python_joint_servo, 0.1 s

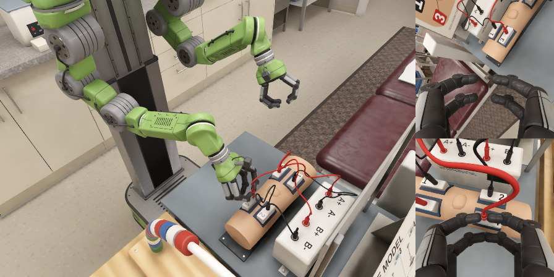R joints -15 -26 74 57 23 -82 114, 587 -61 857, 56 15 -81, 26 -97 0, 7, tips 19 -12 130, 18 11 130, -18 6 129, -18 -5 129. L joints 4 -50 94 81 38 -110 62, 509 215 990, 57 0 -82, -71 -50 -50, 21, tips 19 19 130, 18 -19 130, -18 -19 131, -18 19 130. Torso joints 668. Base. Camera 870 -447 1566, -54 47 -70, 71 70 -7
right.servo_j([-0.264, -0.461, 1.300, 0.993, 0.408, -1.434, 1.984])
right.gripper.move(0.007)
right.move_thumb(0.019, -0.012, 0.130)
right.move_index(0.018, 0.011, 0.130)
right.move_middle(-0.018, 0.006, 0.129)
right.move_ring(-0.018, -0.005, 0.129)
left.servo_j([0.064, -0.876, 1.645, 1.413, 0.655, -1.911, 1.088])
left.gripper.move(0.021)
left.move_thumb(0.019, 0.019, 0.130)
left.move_index(0.018, -0.019, 0.130)
left.move_middle(-0.018, -0.019, 0.131)
left.move_ring(-0.018, 0.019, 0.130)
torso.move(0.668)
base.move(0.000, 0.000, 0.000)

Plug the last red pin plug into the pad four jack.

right.servo_j([-0.264, -0.458, 1.294, 0.989, 0.407, -1.429, 1.982])
right.gripper.move(0.000)
right.move_thumb(0.019, 0.002, 0.120)
right.move_index(0.016, -0.011, 0.115)
right.move_middle(-0.018, -0.013, 0.115)
right.move_ring(-0.018, 0.014, 0.114)
left.move_thumb(0.019, 0.018, 0.130)
left.move_index(0.018, -0.018, 0.130)
